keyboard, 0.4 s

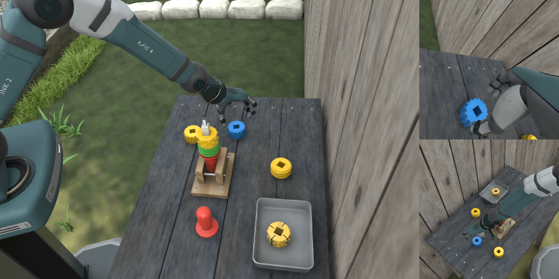R -6 688 739, 0 100 0, 89 0 46, 64, tips 15 8 125, 21 87 126, 4 88 125. Camera 1533, -9 72 69, 99 12 0

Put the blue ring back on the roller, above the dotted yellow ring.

> f36 x13 thumb 0 4 0 index 0 -2 0 middle 0 -2 0
